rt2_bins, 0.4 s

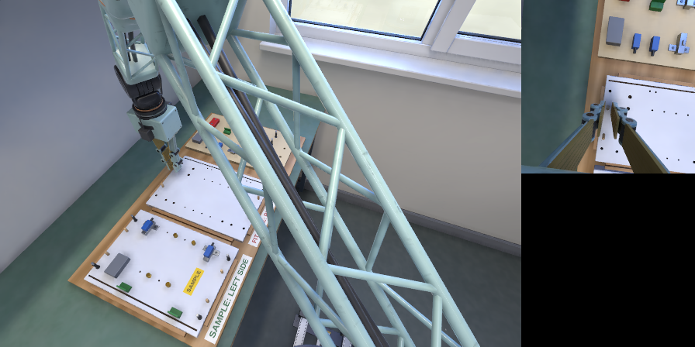R 487 755 69, 0 0 -100, 0 -100 0, 16. Camera 51 239 750, 59 24 -78, 38 -93 0

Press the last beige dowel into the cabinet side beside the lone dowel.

0 128 128 137 128 128 128 232
